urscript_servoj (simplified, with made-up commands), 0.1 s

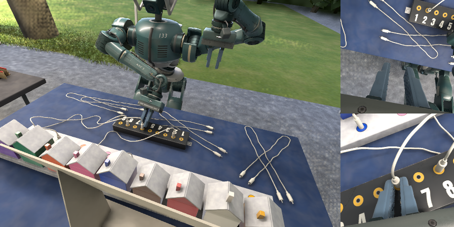R joints 99 -15 -116 80 61 -78 113, 508 111 58, 67 -13 -73, -18 -98 2, 11. L joints 144 62 -112 96 -62 113 -145, 385 351 338, 0 0 -100, 0 -100 0, 23. Torso joints 260. Base. Camera 1063 365 597, -77 -19 -62, -29 96 7
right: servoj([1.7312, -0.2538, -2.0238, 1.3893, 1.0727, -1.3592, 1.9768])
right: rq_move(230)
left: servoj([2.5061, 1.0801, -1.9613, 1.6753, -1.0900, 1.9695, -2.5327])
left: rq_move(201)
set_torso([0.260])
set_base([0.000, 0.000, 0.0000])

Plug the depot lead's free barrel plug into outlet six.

right: servoj([1.7119, -0.2535, -2.0306, 1.3836, 1.0765, -1.3453, 1.9719])
right: rq_move(255)
left: servoj([2.5053, 1.0779, -1.9612, 1.6714, -1.0897, 1.9702, -2.5345])
set_base([0.000, 0.000, 0.0002])
